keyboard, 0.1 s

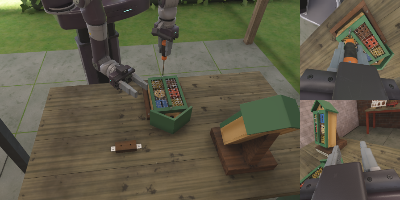R -36 544 586, 72 5 -69, -69 0 -72, 46. L 67 531 820, -1 100 1, 74 1 -67, 27. Base. Camera 763, 0 71 70, 100 0 0

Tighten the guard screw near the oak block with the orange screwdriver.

L> f3 w1 e4 x10
